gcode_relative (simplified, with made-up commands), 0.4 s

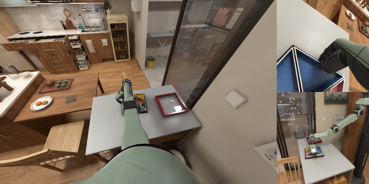R 677 302 42, 4 -23 -97, -26 94 -23, 2, tips 19 45 149, 30 65 151, 8 66 149, -13 52 68. Base. Camera 109 16 848, 68 14 -72, 20 -98 0

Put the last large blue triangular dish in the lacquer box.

G91 G1 X0.0 Y0.3 Z-0.3 A0.5 B0.1 C0.0 S9.0
M100 (thumb) -0.1 -5.2 0.3
M100 (index) 0.2 6.9 0.3
M100 (middle) 0.1 5.4 0.4
M100 (ring) 0.0 -1.0 1.5
